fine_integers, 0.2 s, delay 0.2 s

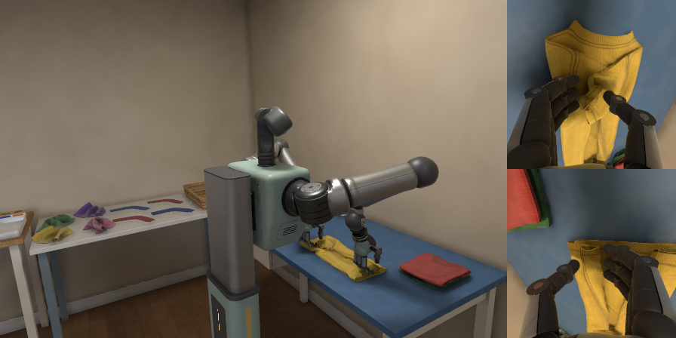R 452 -147 875, 42 -1 -91, -90 11 -42, 36, tips 0 -28 145, 23 26 147, 0 26 146, -23 26 147. L 418 155 886, 42 0 -91, 90 -10 42, 36, tips 0 27 145, 23 -26 147, 0 -26 147, -23 -26 147. Base. Camera -581 -986 1559, 50 84 -21, 86 -51 -5
45196,-14668,87542,-18619,20833,-4229,3589,0,-2757,14483,2303,2595,14657,0,2603,14648,-2303,2554,14656,41755,15454,88555,20844,18872,4575,3570,0,2748,14501,2303,-2589,14661,0,-2591,14657,-2303,-2604,14658,0,0,0

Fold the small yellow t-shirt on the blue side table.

44068,-14570,88747,-18977,21234,-3688,3612,0,-2787,14477,2303,2614,14651,0,2648,14642,-2303,2610,14654,40861,15514,90019,21230,19222,3967,3571,0,2779,14496,2303,-2608,14655,0,-2609,14651,-2303,-2627,14652,-1,0,0
